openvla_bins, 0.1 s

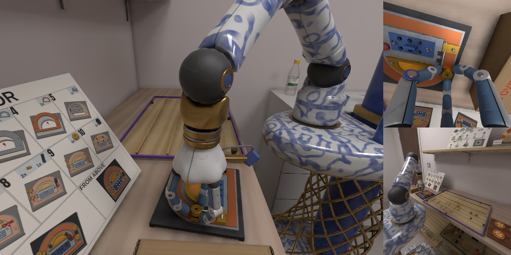R 10 155 385, -4 90 43, -44 37 -82, 27, tips 0 -21 147, 18 11 147, -19 10 146. Base. Camera 348, 1 -91 -42

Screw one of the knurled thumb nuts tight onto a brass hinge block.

128 128 128 128 89 110 49 128 128 128 128 128 128 128 128 128 128 128 128
